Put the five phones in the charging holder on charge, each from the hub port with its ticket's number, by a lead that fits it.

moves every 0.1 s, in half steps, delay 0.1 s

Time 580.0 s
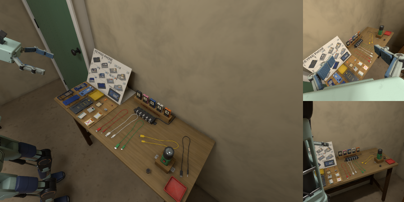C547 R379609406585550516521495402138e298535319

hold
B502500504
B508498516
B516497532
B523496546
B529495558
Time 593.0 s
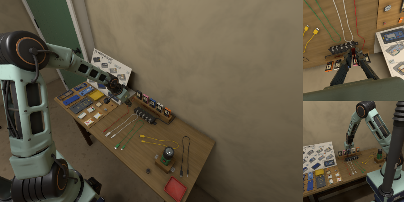C547 R479683413535584543420502560015e424554339

R554574538531500474500
R530568526522500483500
R513552516512500492500
R503536508
R501520503
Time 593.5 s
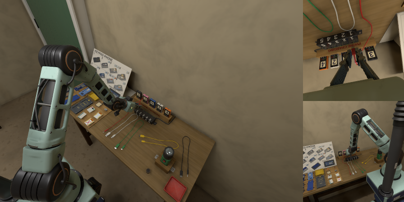C547 R487697420545569556421503561015e434568353

hold
R500504500
hold
hold
hold
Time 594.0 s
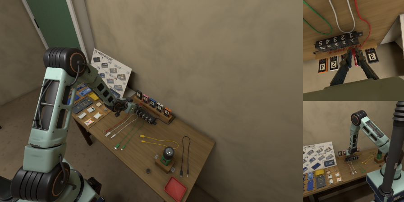C547 R487699420545569556420503561015e434569353

hold
hold
hold
hold
hold
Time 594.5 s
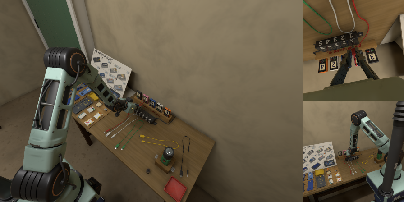C547 R487699420545569556420503561015e434569353

hold
hold
R497502501
R496506500
R496508500
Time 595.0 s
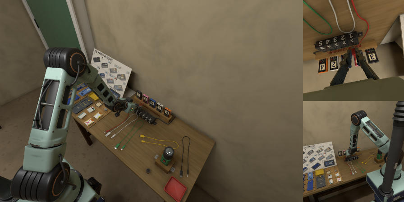C547 R487699420545570556420503561015e434569354

R496508500
R496508500
R498508499
R500508500
R500510500
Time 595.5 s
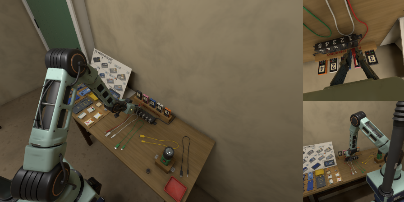C547 R486701420545569556420503561015e434571355

R500514500
R499516497
R497518497
R497524497
R497528497497500501500
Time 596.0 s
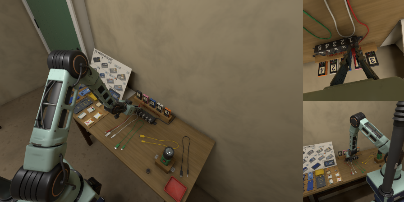C547 R486703420546568557421503561015e435573357

R496528494
R496526494
R497524497
R499514497
R502504501
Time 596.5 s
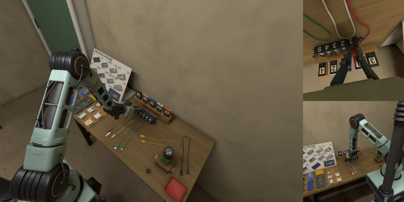C547 R485704420547567558421502561015e434574357

R502502501
R502502501
hold
hold
hold
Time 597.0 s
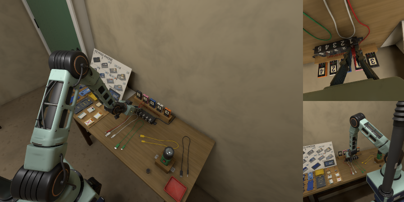C547 R486704420545569556420503561015e435573356

hold
hold
hold
hold
hold
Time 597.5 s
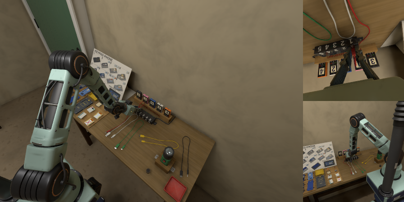C547 R486704420545569556420503561015e435573356

R500502500500500500510
R500502500500500500505
hold
hold
R500498500
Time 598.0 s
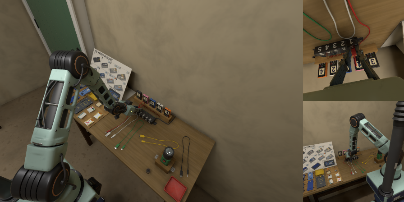C547 R486704420545569556420503561020e435573357

R497494497
R491488490
R484478480497500501500
R475472472495500507500
R464472461491500516500
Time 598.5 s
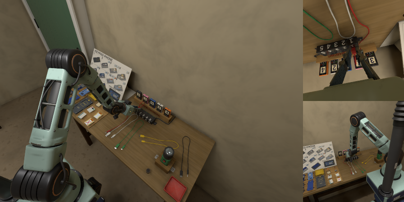C547 R483701417545570556420503560020e433567352

R456476451486500529500
R451484447477498540500
R450488444470496546500
R450490444464496550500
R449494446460494548500
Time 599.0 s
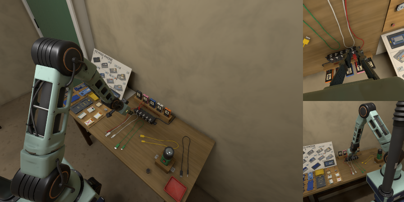C547 R470695403518590540421489560020e444554335

R446498447456494547500
R446502447453494545500
R446506449450494542500
R446512449449494539500
R446518449447494534500
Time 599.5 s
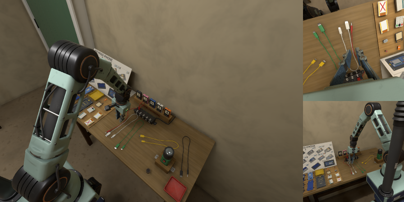C547 R456696388478598497424485563020e454560339

R445522451444496530500
R448528454449498524500
R454534459455500518500
R465538466467500512500
R478536480482500507500
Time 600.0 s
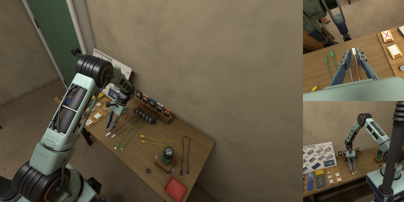C547 R442703375458578454425498566020e456580355

R489526489492500503500
R497516497
R500508500
hold
hold
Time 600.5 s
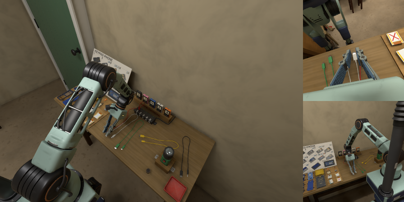C547 R440708373456575450425500566020e457585358

hold
hold
R499502497
R500504496
R500510496499500502500
R500514494
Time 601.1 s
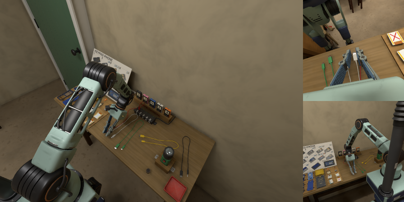C547 R440709372456574450425500566020e457585358

R500516496
R499516497
R500512500
R500508500
R500504500
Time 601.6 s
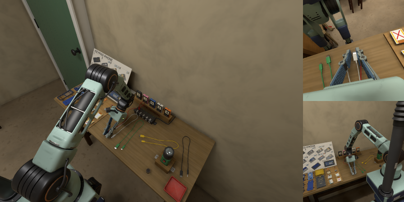C547 R440713371456574450425500566020e458588359

hold
R499500502500500500480
hold
R500500500
hold
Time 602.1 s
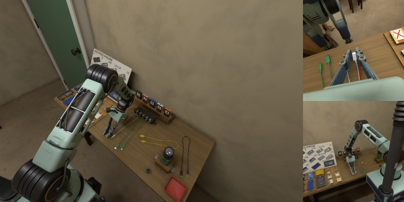C547 R440713372456574449425500566015e458588359

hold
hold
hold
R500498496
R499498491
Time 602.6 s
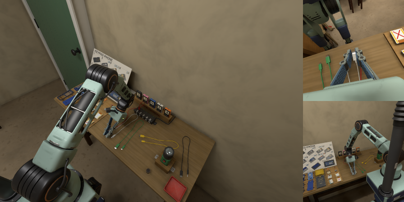C547 R440713371456574449425500566015e458588359

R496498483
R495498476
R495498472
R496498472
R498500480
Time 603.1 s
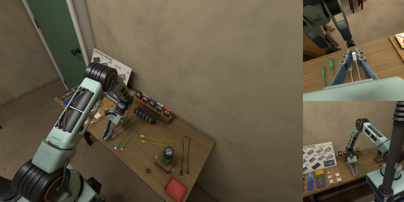C547 R439712364456574450425500566016e458584357

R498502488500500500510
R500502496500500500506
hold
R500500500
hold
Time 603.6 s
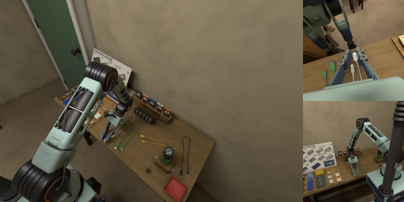C547 R439712363456574450425500566022e458584356

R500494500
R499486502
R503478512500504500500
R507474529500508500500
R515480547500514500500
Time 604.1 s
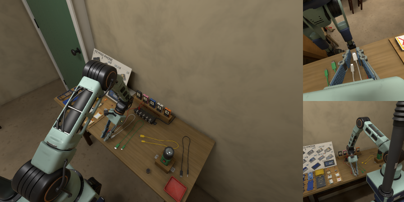C547 R440708368454574452428500569022e458582355

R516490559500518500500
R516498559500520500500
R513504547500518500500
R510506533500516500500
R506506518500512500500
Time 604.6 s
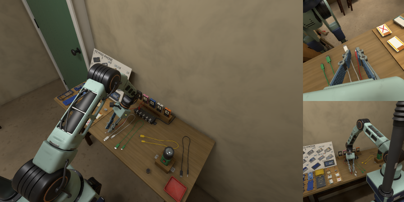C547 R444708380447574460440500580022e461587357

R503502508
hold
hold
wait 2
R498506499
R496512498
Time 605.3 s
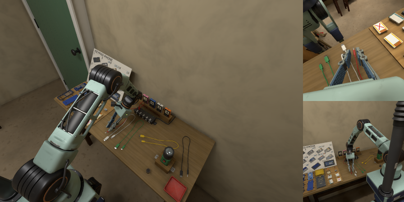C547 R444708381446574461441500581022e462587357

R495518496
R495522496
R496520498500502500500
R498514499
R500508500
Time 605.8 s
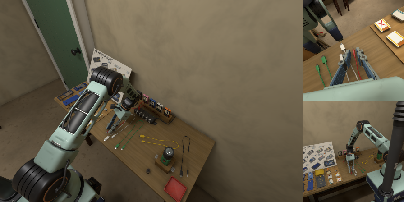C547 R443713380446574461442500581022e463590358

hold
R500504500500500500478
hold
hold
R499504502502500501500
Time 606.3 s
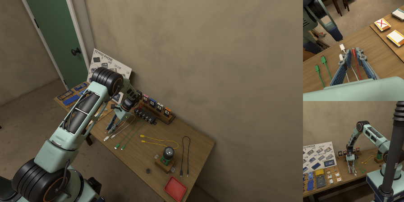C547 R443713380446574460442501581011e463591358

hold
hold
hold
hold
R499492502
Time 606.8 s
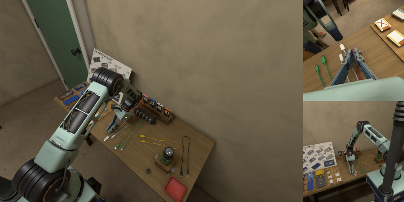C547 R443713380445574461442500581008e463591358

R501478503503500499500
R508458512507500494500
R518442525514498488500
R533434546526496480500
R545432563535496474500
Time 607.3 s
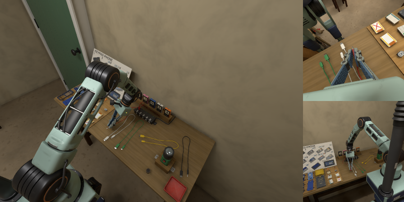C547 R447701386453583470440495580008e459577352

R554434573543496466500
R557438576548494459500
R561444578547494455500
R561450578546494452500
R565452582547492450500
